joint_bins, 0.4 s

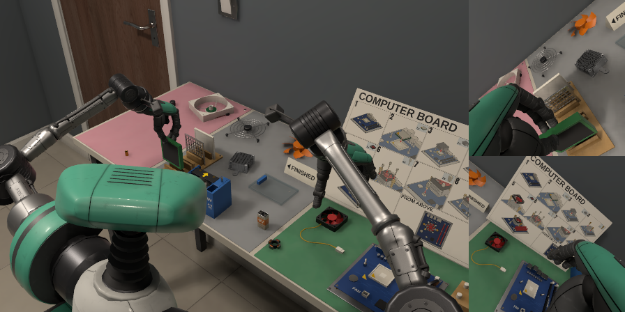R joints 141 42 -86 106 -89 93 -117, 501 -103 279, -1 0 -100, 100 0 -1, 96, tips 15 -12 123, 21 106 124, 4 106 125, -13 107 122, -28 104 102. L joints 97 89 -65 99 85 -70 12, 537 470 125, 1 0 -100, -100 -2 -1, 7, tips 15 -35 124, 24 -57 125, 7 -57 125, -9 -40 60, -21 -40 54. Torso joints 150. Base. Camera -165 -515 901, 57 59 -58, 70 -71 -3

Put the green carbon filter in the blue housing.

128 128 128 128 128 128 128 255 128 128 128 128 128 128 128 128 128 128 128 128 128 128 128 156 99 157 113 118 69 134 0 128 128 128 128 128 128 128 128 128 128 128 127 128 127 127 128 128 128 128
